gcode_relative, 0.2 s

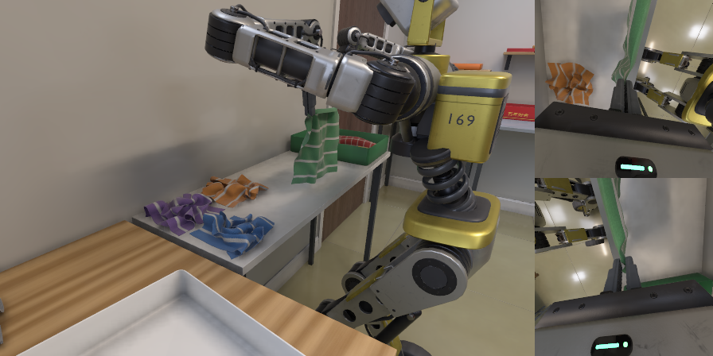R 331 -216 261, -1 21 -98, 100 3 0, 9. L 326 -21 261, 0 -20 -98, -100 -3 0, 2. Base. Camera -150 805 413, 57 -74 -35, -79 -61 1

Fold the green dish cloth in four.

T1 G91 G1 X0.0 Y0.0 Z0.0 A0.0 B0.0 C0.0 S4.4
T2 G91 G1 X0.0 Y0.0 Z0.0 A0.0 B0.0 C0.0 S0.0
